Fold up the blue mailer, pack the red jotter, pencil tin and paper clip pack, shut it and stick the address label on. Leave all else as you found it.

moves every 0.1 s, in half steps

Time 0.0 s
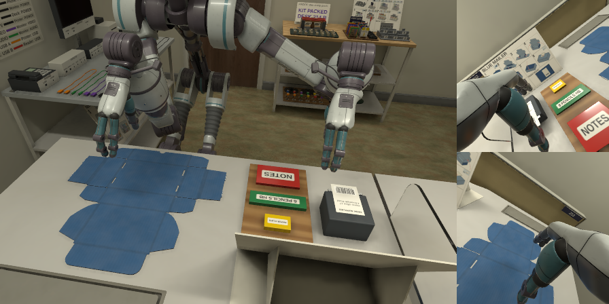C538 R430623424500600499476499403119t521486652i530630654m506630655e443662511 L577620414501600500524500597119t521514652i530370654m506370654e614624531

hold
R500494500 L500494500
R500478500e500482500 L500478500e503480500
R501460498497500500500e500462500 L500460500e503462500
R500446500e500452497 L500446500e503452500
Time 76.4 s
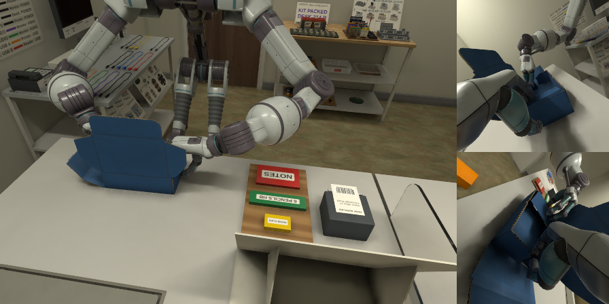C538 R412662429492589456598500481000t525545633i528564635m509555579e334633549 L466655430460591507591541494057t521480653i530404655m506403655e586618501

L492514506497496497500t500497500i500504500
L486528514494492492500t500493500i500508500
L489534520492490481500t500490500i500501500
L496532517494488469500t500489500
L503526515499490457500t500502500i500502500m500501500
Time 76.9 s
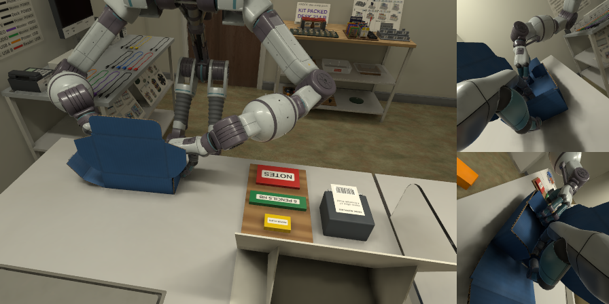C538 R412662429492589456598500481000t525545633i528564635m509555579e334633549 L464662433472596501596528499047t521471653i530406655m506403655e588616501

L505522512501492452500t501500500i500509499m500503500
L505512504500494466500t501499499i500510499m500504499
L502504501500498484500t501495499i500508499m500504499
Lt500494499i500507499m500503499
Lt500495499i500507499m500503500
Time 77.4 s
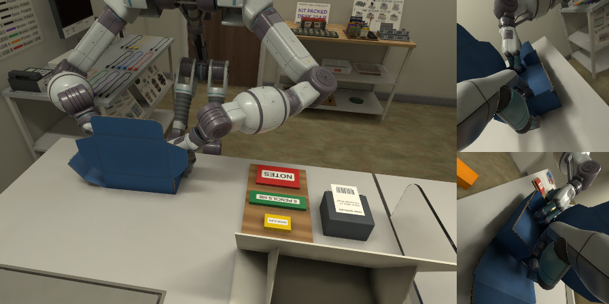C538 R413662429492589456598500481000t525545633i528564635m509555579e334633549 L466665434496600500600504503038t522468652i530412655m506407654e586611495

L503500500500500500500t500495499i500507499m500503500
Lt500495499i500508499m500503500
Lt500494499i500508498m500503499
Lt500493499i500509498m500504499
Lt501492499i499510498
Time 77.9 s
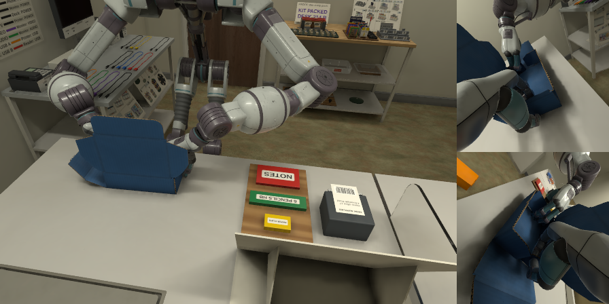C538 R413662429492589456598500482000t525545633i528564635m509555579e334633549 L466665434497600500600503503032t522465652i530415654m506410654e586611495

Lt501491498m500504499
Rt502509497i502489493 Lt501490498i500511498m500505500
L499498494498500499500t501489497i500512497m500505499
L499498492500500497500t501488497i500513497m500505499
L499498489501500496500t501487497i500513497m500505499
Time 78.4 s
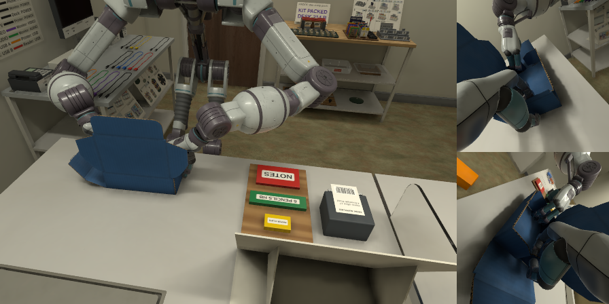C538 R413662429492589456598500481000t525545633i530563635m509555579e334633549 L466665433498600500600502503029t522464652i530417655m506412654e585611494

L499498489t501485497m500506499
Lt502484496i499514497
L498500499500500500500t502482495i499514496m500507498
Lt503480495i499515496
Lt503479494i500516495m500507498
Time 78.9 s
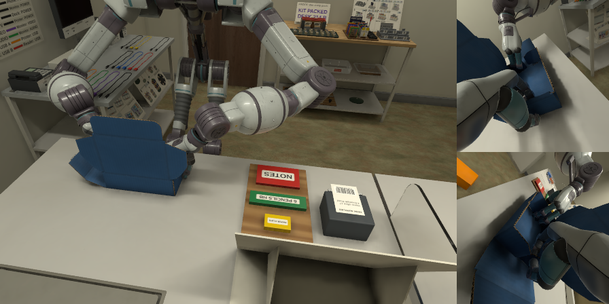C538 R413662429492589456598500481000t525545633i530563635m509555579e334633549 L466665432500600500600500503028t521464652i530418655m506413654e584611493

hold
Lt503478493i499517495m500508498
Lt503477493
Lt504476492i499518494m500508497
hold
